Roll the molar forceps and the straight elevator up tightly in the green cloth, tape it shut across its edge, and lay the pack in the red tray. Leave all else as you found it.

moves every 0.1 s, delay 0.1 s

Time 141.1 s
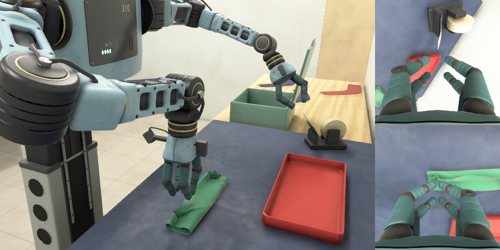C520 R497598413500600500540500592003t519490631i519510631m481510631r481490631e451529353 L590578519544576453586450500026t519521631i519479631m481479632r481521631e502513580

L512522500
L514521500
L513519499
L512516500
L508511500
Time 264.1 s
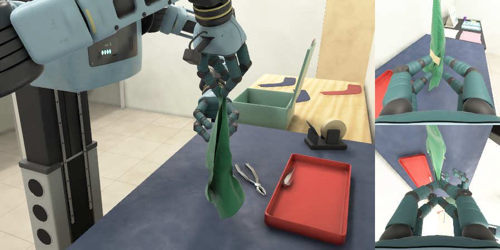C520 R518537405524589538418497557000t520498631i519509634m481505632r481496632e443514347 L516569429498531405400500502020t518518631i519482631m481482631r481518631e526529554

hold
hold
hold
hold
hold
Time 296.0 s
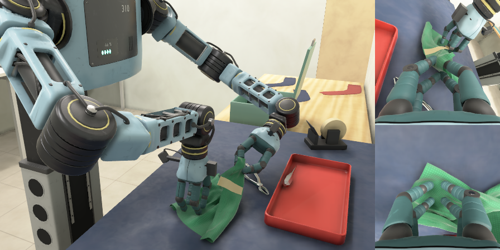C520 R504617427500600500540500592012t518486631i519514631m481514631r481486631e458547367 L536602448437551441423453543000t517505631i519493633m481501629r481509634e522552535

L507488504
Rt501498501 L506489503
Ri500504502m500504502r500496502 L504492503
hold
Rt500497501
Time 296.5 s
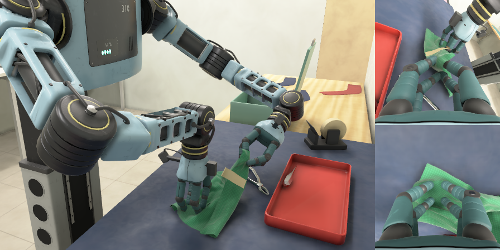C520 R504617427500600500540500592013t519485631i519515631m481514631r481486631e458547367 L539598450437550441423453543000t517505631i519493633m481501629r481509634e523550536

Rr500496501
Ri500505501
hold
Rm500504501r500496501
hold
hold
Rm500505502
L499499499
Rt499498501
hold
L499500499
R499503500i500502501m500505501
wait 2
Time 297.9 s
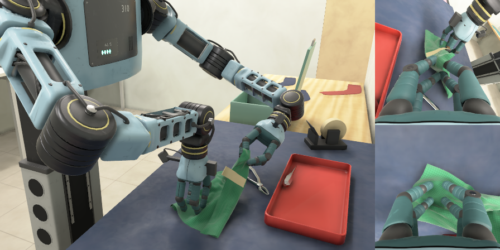C520 R504616427500600500540500592015t518485631i519516631m481515631r481484631e458547367 L539598449437550441423453543000t517505631i519493633m481501629r481509634e523550536

R497493498i500501501m500505501
R496482495t500494500i500506501m500509501r500494500
R497472488m500507501r500495500
R498468479t501498499i500502499m500501499r500499499
R502471464i500499499m500498499
R504476451m500497499
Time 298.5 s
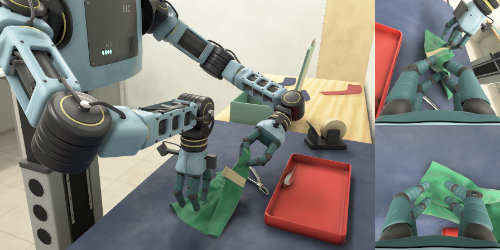C520 R503609423500600500540500592024t519480631i519521632m481522632r481480631e456542362 L539598449437550441423453543000t517505631i519493633m481501629r481509634e523550536

R507479441t500501500
R508481438
R507484444e478479479
R505487455
R503491471
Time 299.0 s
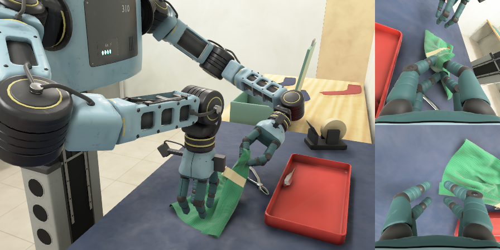C520 R506601400500600500540500592022t519481631i519519631m481520631r481480631e446534352 L539598449437550441423453543000t517505631i519493633m481501629r481509634e523550536

R501495485500500500500
hold
hold
hold
L500491497
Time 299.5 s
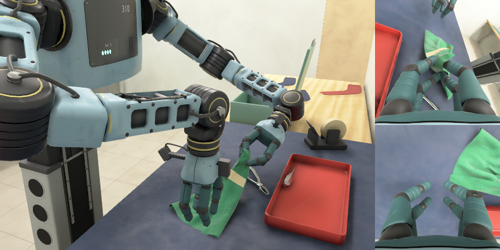C520 R507599395500600500540500592022t519481631i519519631m481520631r481480631e445533351 L539598449437550441423453543000t517505631i519493633m481501629r481509634e523550536

L502482494
L503475492
L503472491
L503472490
L504472490
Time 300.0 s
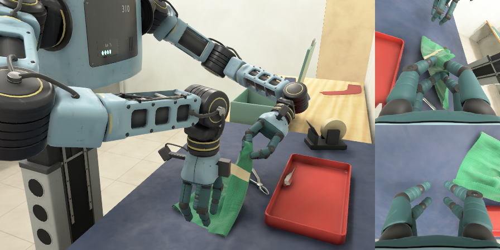C520 R507599395500600500540500592022t519481631i519519631m481520631r481480631e445533351 L540590446437551441423453543000t517505631i519493633m481501629r481509634e525548535

L506474491
L508476492
L509479493
L510480493
L511482494
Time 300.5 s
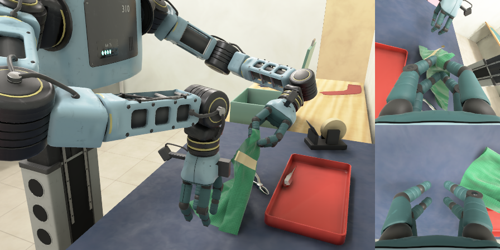C520 R507599395500600500540500592022t519481631i519519631m481520631r481480631e445533351 L544581443437550441423453543000t517505631i519493633m481501629r481509634e528545532

L511483495
L507489496
L503493498
hold
hold
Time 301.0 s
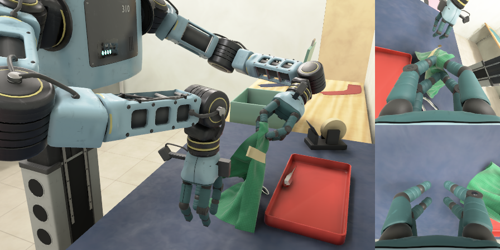C520 R507599395500600500540500592022t519481631i519519631m481520631r481480631e445533351 L547576441437550441423453543000t517505631i519493633m481501629r481509634e529543530

hold
hold
hold
hold
L499500501
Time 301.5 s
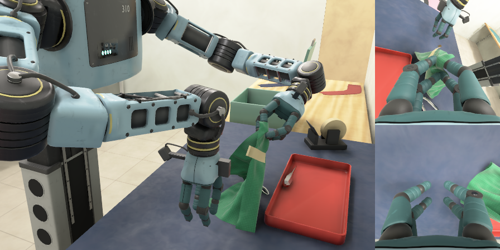C520 R507599395500600500540500592022t519481631i519519631m481520631r481480631e445533351 L547576441437550441423453543000t517505631i519493633m481501629r481509634e529543530

hold
hold
hold
hold
hold
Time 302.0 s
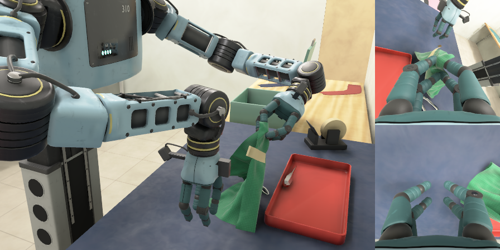C520 R507599395500600500540500592022t519481631i519519631m481520631r481480631e445533351 L547576441437550441423453543000t517505631i519493633m481501629r481509634e529543530

hold
hold
hold
hold
hold
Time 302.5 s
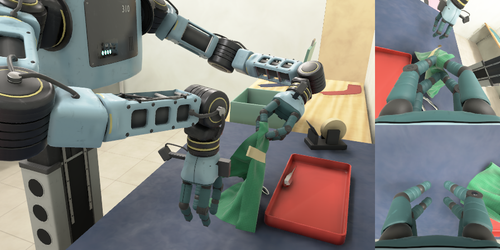C520 R507599395500600500540500592022t519481631i519519631m481520631r481480631e445533351 L547576441437550441423453543000t517505631i519493633m481501629r481509634e529543530

hold
R501500503505509498500t500504500i500496500m500496500r500503500
R502500505510518497500t500504499i500493498m500493498r500506498
R503501507514526496500t500515494i500477490m500477490r500522491
R503501507515528495500t500504499i500493498m500493498r500506498
R503501508516529495500t500511496i500483493m500483493r500516493
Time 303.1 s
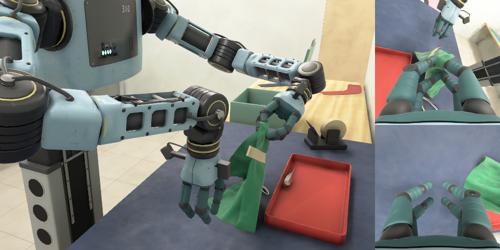C520 R508599396504599510557490582000t519490628i519507627m481507627r481492627e441534350 L547576441437550441423453543000t517505631i519493633m481501629r481509634e529543530

R503501507516529495500t500494503i500510504m500509504r500492504
R503501508516529495500i500510504
R503501508516529495500
R503501508516529494500
R503501508516530494500
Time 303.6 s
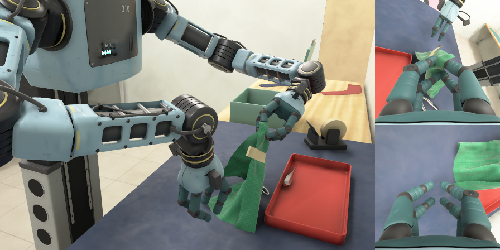C520 R510600400518595527582470549012t519486631i519514630m481514630r481486631e432536349 L547576441437550441423453543000t517505631i519493633m481501629r481509634e529543530

R503501508517530494500
R503501509517529495500
R503502509517529495500e484502500
R503502509516529495500
R503501509516529495500
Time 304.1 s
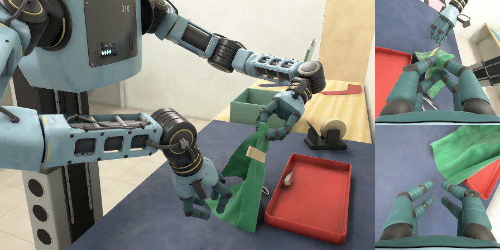C520 R512600403538585536591458504013t519485631i519515631m481515631r481485631e424537348 L547576441437550441423453543000t517505631i519493633m481501629r481509634e529543530

R503501509516529494500
R503501510516529494500
R503502510516529494500
R503501510516529495500
R503501510517529495500
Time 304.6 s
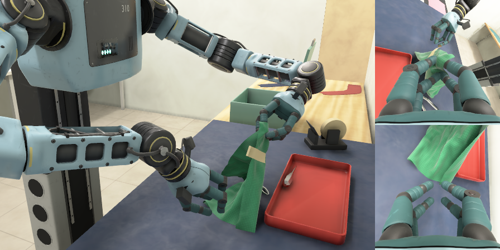C520 R514601407558574534580455459013t519485631i519515631m481515631r481485631e418542351 L547576441437550441423453543000t517505631i519493633m481501629r481509634e529543529

R503501511517529495500
R503502511516530495500
R503502511516530494500
R503502510516530494500
R503501510516530494500
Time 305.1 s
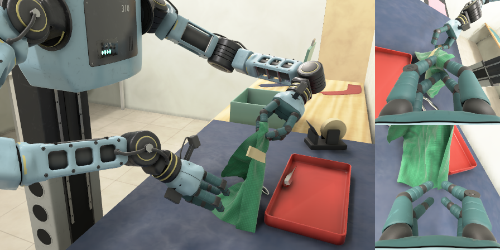C520 R516602411575563523553465423013t519485631i519515631m481515631r481485631e410555360 L547576441437550441423453543000t517505631i519493633m481501629r481509634e529543529

R503501509516530495500
R504502509516531495500e483537552
R504502509515529495500
R502501507510522496500
hold
